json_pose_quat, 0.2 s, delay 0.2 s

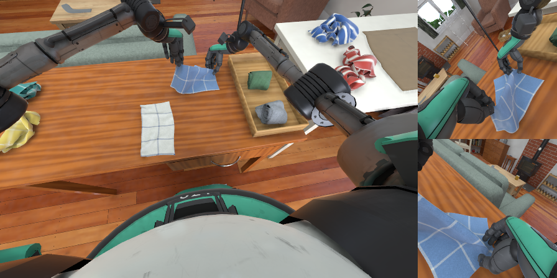R 684 -134 812, -14 27 -95, 89 46 1, 26, tips 15 26 124, 21 67 126, 4 67 126, -12 68 122, -27 72 110. L 611 8 919, -1 -1 -100, -92 40 0, 0, tips 16 -44 124, 22 -53 127, 5 -47 125, -12 -47 122, -28 -49 109. Base. Head -10 58. Camera 119 -12 1273, 41 -9 -91, -17 -98 2
{"right": {"position": [0.684, -0.134, 0.812], "rotation": [0.131, -0.512, -0.845, -0.082], "gripper": 0.026, "thumb": [0.015, 0.026, 0.124], "index": [0.021, 0.067, 0.126], "middle": [0.004, 0.067, 0.126], "ring": [-0.012, 0.068, 0.122], "little": [-0.027, 0.072, 0.110]}, "left": {"position": [0.611, 0.008, 0.919], "rotation": [0.004, 0.548, -0.836, 0.000], "gripper": 0.000, "thumb": [0.016, -0.044, 0.124], "index": [0.022, -0.053, 0.127], "middle": [0.005, -0.047, 0.125], "ring": [-0.012, -0.047, 0.122], "little": [-0.028, -0.049, 0.109]}, "base": [0.000, 0.000, 0.000], "head": [-0.176, 1.013]}

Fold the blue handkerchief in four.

{"right": {"gripper": 0.012, "thumb": [0.015, 0.032, 0.124], "index": [0.021, 0.057, 0.125], "middle": [0.004, 0.057, 0.125], "ring": [-0.012, 0.058, 0.122], "little": [-0.027, 0.066, 0.110]}, "left": {"position": [0.611, 0.008, 0.920], "thumb": [0.019, -0.076, 0.107], "index": [0.019, -0.031, 0.116], "middle": [0.005, -0.039, 0.120]}}
